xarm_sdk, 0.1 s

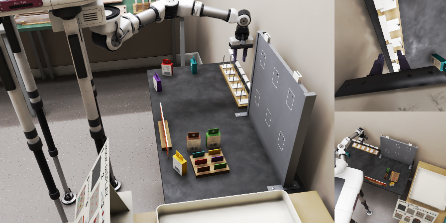R 890 70 862, -1 0 -100, -99 15 1, 37. Base. Camera 173 -1351 1769, 17 76 -62, 97 -26 -5
arm.set_servo_cartesian([890.2, 69.5, 862.1, 179.6, 0.0, -98.8])
arm.set_gripper_position(284)
base.move(0.0, 0.0, 0.0)

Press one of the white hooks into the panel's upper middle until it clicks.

arm.set_servo_cartesian([890.2, 68.9, 861.9, 179.7, 0.0, -98.8])
base.move(-0.1, 0.0, 0.0)
